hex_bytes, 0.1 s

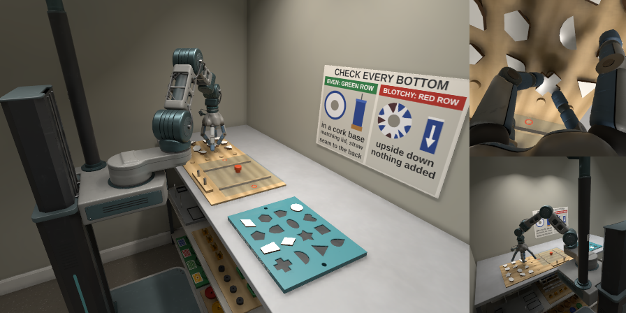R -114 489 1326, 0 100 0, 100 0 -1, 26, tips 0 -22 158, 104 0 153, 0 23 158, -104 0 152. Base. Camera 558, -1 40 92, 100 1 0

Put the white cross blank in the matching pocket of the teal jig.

7FC8057EE800800800EEC800800800800800800800800800813800808800800800
